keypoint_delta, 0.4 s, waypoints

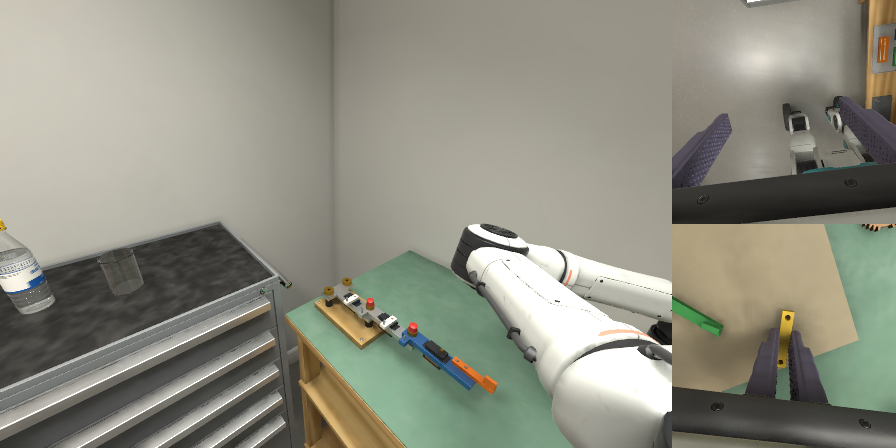R 514 533 302, 0 100 0, -99 0 -13, 12. L -343 242 64, 0 100 0, 77 0 64, 128. Base. Head -40 25. Camera 561, 0 42 91, 100 0 0

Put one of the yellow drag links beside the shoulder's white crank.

R497465502488500499511500502 L500500500 B500500500
